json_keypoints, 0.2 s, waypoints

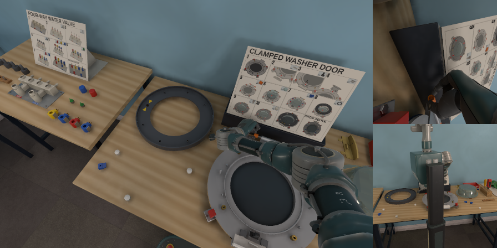R 610 -247 868, 5 -72 -69, 95 -18 26, 5, tips 16 32 124, 16 59 126, 7 45 63, -10 43 56, -22 42 51. Base. Camera 126 6 1599, 56 7 -82, 13 -99 0
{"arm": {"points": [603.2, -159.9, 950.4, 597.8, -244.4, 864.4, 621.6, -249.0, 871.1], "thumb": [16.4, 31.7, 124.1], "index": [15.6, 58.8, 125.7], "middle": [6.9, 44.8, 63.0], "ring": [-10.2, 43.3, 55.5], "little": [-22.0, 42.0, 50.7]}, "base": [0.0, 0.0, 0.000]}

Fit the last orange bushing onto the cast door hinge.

{"arm": {"points": [602.0, -166.1, 950.5, 598.9, -251.1, 865.2, 617.9, -254.7, 870.5], "thumb": [16.5, 41.9, 121.4], "index": [17.7, 48.6, 122.4], "middle": [6.8, 44.3, 63.0], "ring": [-10.3, 43.5, 55.4], "little": [-21.4, 41.6, 51.1]}, "base": [0.1, 0.0, 0.000]}
